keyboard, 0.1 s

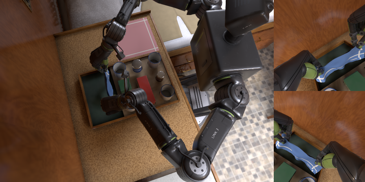R -159 816 376, 7 99 -14, -93 1 -37, 0, tips 15 38 126, 17 51 126, 6 45 63, -10 43 56, -22 42 51. L -118 842 226, -6 97 22, 98 1 22, 0, tips 15 -37 125, 17 -51 126, 6 -45 63, -10 -43 56, -22 -42 51. Base. Camera 969, 0 95 32, 100 0 0

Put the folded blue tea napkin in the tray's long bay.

-
